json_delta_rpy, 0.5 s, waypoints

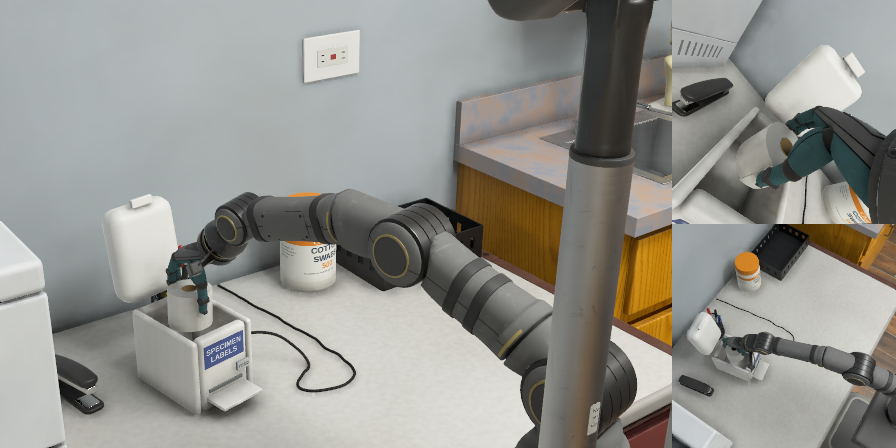R 724 152 164, 13 2 -99, 98 13 14, 62, tips 13 1 105, 17 75 106, 3 76 106. Camera -560 785 920, 74 -53 -41, -58 -81 1

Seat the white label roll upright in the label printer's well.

{"arm": {"position": {"x": 0.3, "y": -0.2, "z": -77.6}, "rotation": {"roll": -0.1, "pitch": -0.2, "yaw": -0.4}, "grip": 0.59, "thumb": {"thumb_x": 0.7, "thumb_y": 16.4, "thumb_z": 0.7}, "index": {"index_x": -0.5, "index_y": -10.6, "index_z": 0.1}, "middle": {"middle_x": 0.2, "middle_y": -4.4, "middle_z": 0.0}}}
